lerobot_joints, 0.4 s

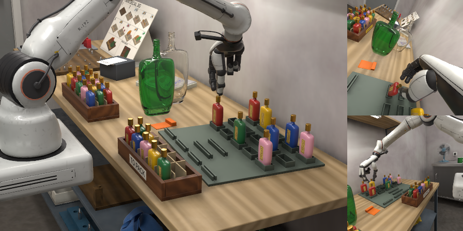R joints -10 47 69 25 60 -98, 749 250 156, 0 -1 -100, 35 94 -1, 24, tips 22 44 177, 34 89 178, 9 89 178, -14 57 94, -30 56 84. Torso joints 538. Base. Camera -211 -1328 742, 42 84 -35, 89 -45 0
{"j1.pos": -10.2, "j2.pos": 46.7, "j3.pos": 69.2, "j4.pos": 25.1, "j5.pos": 59.6, "j6.pos": -98.0, "grip.pos": 18, "thumb_x.pos": 21.7, "thumb_y.pos": 43.9, "thumb_z.pos": 176.7, "index_x.pos": 34.1, "index_y.pos": 89.4, "index_z.pos": 178.0, "middle_x.pos": 9.4, "middle_y.pos": 89.0, "middle_z.pos": 178.1, "ring_x.pos": -13.9, "ring_y.pos": 57.1, "ring_z.pos": 93.6, "little_x.pos": -30.1, "little_y.pos": 55.5, "little_z.pos": 84.4, "t1.pos": 538.4, "forward.pos": 0.0, "left.pos": 0.0, "turn_left.pos": 0.0}

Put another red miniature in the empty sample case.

{"j1.pos": -10.0, "j2.pos": 48.5, "j3.pos": 70.2, "j4.pos": 27.8, "j5.pos": 57.6, "j6.pos": -100.0, "grip.pos": 6, "thumb_x.pos": 21.2, "thumb_y.pos": 52.6, "thumb_z.pos": 176.8, "index_x.pos": 34.2, "index_y.pos": 80.7, "index_z.pos": 178.0, "middle_x.pos": 9.4, "middle_y.pos": 78.9, "middle_z.pos": 178.1, "ring_x.pos": -14.0, "ring_y.pos": 57.2, "ring_z.pos": 92.9, "little_x.pos": -30.1, "little_y.pos": 55.9, "little_z.pos": 84.0, "t1.pos": 538.4, "forward.pos": 0.1, "left.pos": 0.1, "turn_left.pos": 0.0}
